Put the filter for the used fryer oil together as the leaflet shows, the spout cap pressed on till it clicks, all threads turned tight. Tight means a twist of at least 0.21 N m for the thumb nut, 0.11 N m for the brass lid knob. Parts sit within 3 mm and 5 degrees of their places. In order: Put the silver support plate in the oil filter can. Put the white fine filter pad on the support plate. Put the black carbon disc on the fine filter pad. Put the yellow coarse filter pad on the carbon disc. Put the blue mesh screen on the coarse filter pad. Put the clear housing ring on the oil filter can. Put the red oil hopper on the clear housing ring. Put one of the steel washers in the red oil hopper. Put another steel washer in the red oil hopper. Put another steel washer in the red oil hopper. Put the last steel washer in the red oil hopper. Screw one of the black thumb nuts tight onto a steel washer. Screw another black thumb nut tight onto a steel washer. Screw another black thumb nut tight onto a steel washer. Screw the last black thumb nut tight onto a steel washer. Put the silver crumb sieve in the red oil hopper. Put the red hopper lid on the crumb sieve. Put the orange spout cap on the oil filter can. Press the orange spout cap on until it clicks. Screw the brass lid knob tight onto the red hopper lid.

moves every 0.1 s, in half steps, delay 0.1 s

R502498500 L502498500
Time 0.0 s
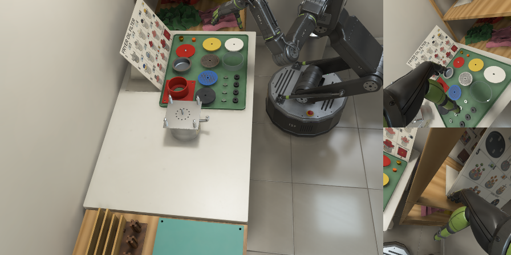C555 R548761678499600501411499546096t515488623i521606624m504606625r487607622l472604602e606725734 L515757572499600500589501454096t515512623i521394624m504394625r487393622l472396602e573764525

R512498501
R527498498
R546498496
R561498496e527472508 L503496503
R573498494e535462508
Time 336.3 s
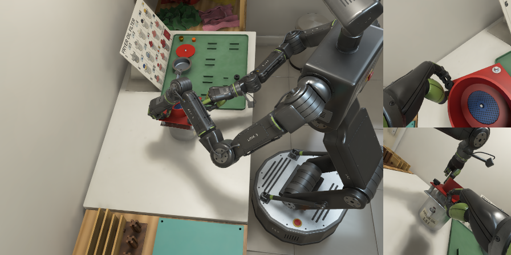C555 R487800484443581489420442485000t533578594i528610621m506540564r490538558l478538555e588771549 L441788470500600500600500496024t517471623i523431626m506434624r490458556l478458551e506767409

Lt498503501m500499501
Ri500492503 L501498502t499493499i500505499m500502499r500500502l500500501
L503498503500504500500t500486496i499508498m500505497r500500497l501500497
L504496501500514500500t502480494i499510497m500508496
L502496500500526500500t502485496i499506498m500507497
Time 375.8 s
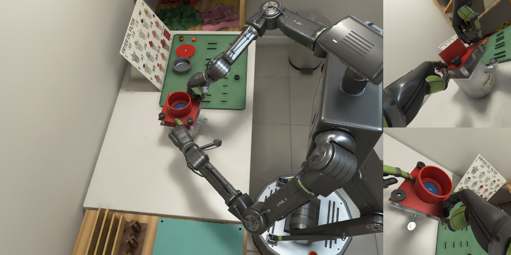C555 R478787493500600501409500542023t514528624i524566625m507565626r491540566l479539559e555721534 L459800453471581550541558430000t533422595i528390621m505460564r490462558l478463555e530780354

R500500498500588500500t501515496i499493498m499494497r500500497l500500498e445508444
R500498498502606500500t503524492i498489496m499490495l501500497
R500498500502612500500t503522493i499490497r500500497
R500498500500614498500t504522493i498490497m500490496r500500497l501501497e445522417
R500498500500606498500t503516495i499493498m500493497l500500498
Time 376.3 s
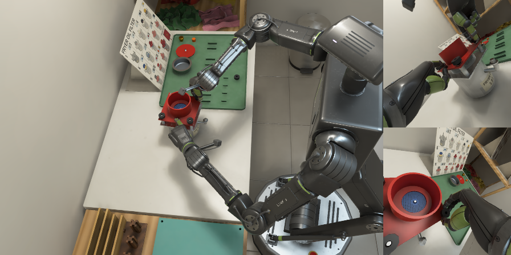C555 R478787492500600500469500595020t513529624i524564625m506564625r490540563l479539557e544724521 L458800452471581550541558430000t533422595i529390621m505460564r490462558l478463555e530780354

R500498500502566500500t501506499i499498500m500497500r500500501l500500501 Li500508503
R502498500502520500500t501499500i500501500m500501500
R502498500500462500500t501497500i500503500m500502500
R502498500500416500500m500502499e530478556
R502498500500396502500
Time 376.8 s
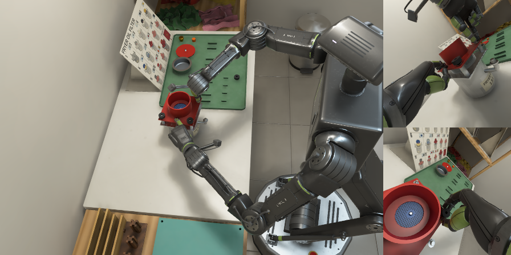C555 R477787492500600500486500599024t513527624i524566625m506566625r490540563l479540557e539726513 L458800452471581551541558430000t533422595i529390621m505460564r490462558l478463555e530780354

R504498501498390501500 Li499507503
R504498501498390500500e562484576
R502496500498398500500t502504501i500496501m500496501r500500503l500499502
R502496500500436502500 Li499506502
R501498502500482502500i500495500m500501500
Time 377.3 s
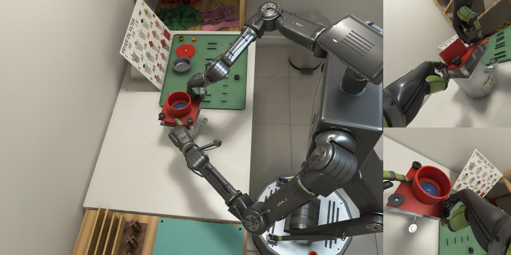C555 R478787492500600500411500545024t514527624i524566626m506566625r490540565l479539558e554721532 L458800452470581550541558430000t533422595i529390622m505460564r490462558l478463555e531780354

R500500500500540500500t500506498i499497498m500498498r500501500e475502476
R500500498500588500500t500515495i499493497m500494497r500500498l500501498
R498500500500608500500t501517494i499493497m500492497r500500497l501500497e438512430
R500498500500610498500t503518494i499492497m500492497r500500497l501501497 Li500506501
R500498502502612499500t504520494i498492498m500491497r500500497l501501497
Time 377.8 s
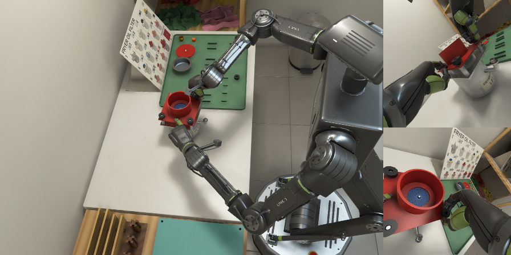C555 R478787492500600499451500587020t512529624i524563625m506565624r491540564l479539557e547723525 L458800452471581551541558430000t533422595i529390621m505460564r490462558l478463555e530779354

R501498502502602499500t504515496i499494499m500493498l500500499e455522422
R502498500502566500500t501505499i500498500m500498500r500500501l500499501 Li499507502
R502498500502526500500t500499500i500501500m500501500 Li499508503
R503498503500506500500t500497500i500503500m500503500
Li499508503
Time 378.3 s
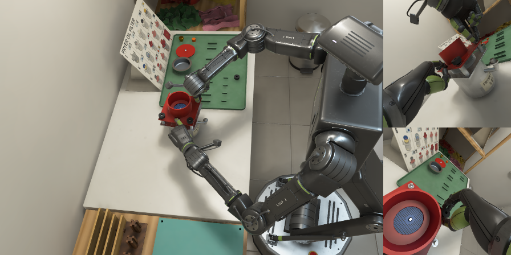C555 R477787492500600500509500600022t512528624i524564625m507567625r491540563l479539557e538727510 L458800452471581550541558430000t533422595i529390621m505460564r490462558l478463555e530780354

R502498500
Rm500499500
R500498500500492500500
R502498500500454500500t501499500i500501500m499500500r500500501l500500501
R502498500498412500500t502499500m500501500r500500502e535480563
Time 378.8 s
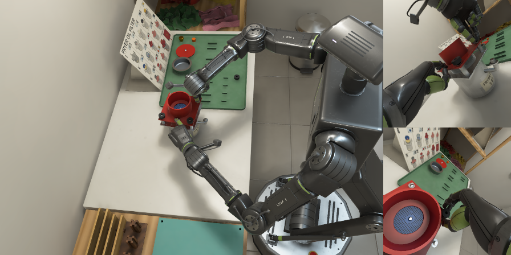C555 R477787492500600500503500600026t512526624i524566625m506567625r491540564l479539557e538727510 L458800452471581550541558430000t533422595i529390621m505460564r490462558l478463555e530780354

R504498501498394501500l500500501
R504498501498392501500i499501500l500500501e554478576
R504498501500390502500l500500501
R502496500500396502500t501504500i500495500m500496500r499500501l500500501
R502498499500434500500i500496500l500500501e540490540
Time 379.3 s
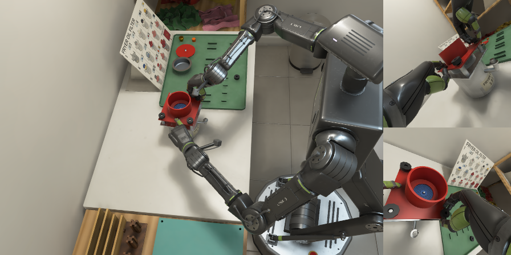C555 R478787493500600501418500557028t514525624i524568625m506568625r491540565l479539559e551722529 L458800452471581550541558430000t533422595i529390621m505460564r490462558l478463555e531779354

R500498498498484500500i500495500m500496500
R500498498498542500500i499498500m500499500
R500498498500586500500t501511497i499493498m500495498r500501498l501501498
R500500498502606500500t503521493i498489496m499491496r500500497e438514430
R500500500502612500500t504524492i498488496m499490496l501501497
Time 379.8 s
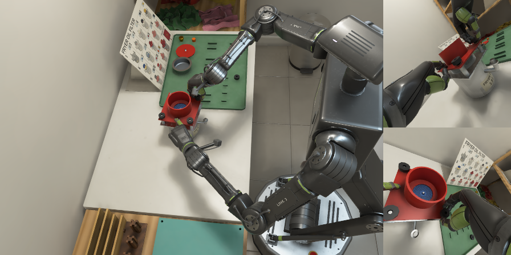C555 R478787493500600500426500567022t514528624i524565626m506565625r490540566l479539559e551722529 L458800452471581550541558430000t533422595i529390621m505460564r490462558l478463555e530780354

R500498500502612499500i498488496m499490496r500500497
R502498500502604499500t503517495i499491497m500493497e453522419
R502498500502568500500t501506498i500497499m500498499r500500501l500500501
R502498500500520500500t500499500i500501500m500501500
R502498500500460500500t501497500i500503500m500503500
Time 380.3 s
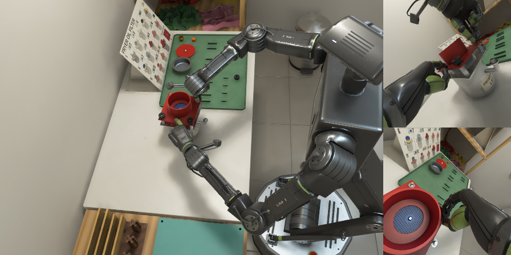C555 R478787492500600500508500600020t513529623i524564625m506564625r490540563l479540557e538727511 L458800452471581551541558430000t533422595i529390621m505460564r490462558l478463555e530780354

R502498500500414500500m500502500 Li499507503
R501498502498394500500t500499500e548476577
R502498500498390500500
R502498500498390501500e562480576
R504498501498398501500t501504501i499496501m501497501r500500502l500499502 Li500506502
